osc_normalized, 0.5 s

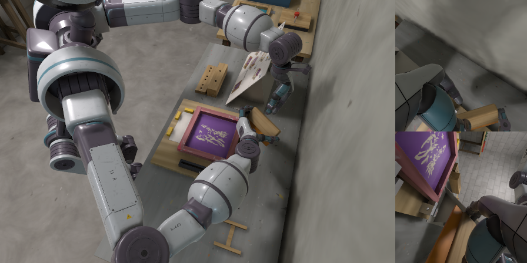R 654 -343 164, 91 20 -35, -21 98 1, 119, tips 22 -27 145, 30 140 148, 6 138 150. L 697 -330 218, -52 -34 -79, -75 -27 61, 21, tips 21 -29 153, 22 -87 155, 8 -54 93. Base. Camera 184 -818 997, 21 53 -82, 93 -37 0

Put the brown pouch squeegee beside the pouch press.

[0.000, 0.000, 0.000, 0.000, 0.000, 0.000, -1.00, 0.000, 0.000, 0.000, 0.000, 0.000, 0.000, 0.000, 0.000, 0.000, -0.113, -0.025, -0.170, 0.006, 0.013, -0.041, 0.65, 0.000, 0.000, 0.000, 0.000, 0.000, 0.000, 0.000, 0.000, 0.000, 0.000, 0.000, 0.000]
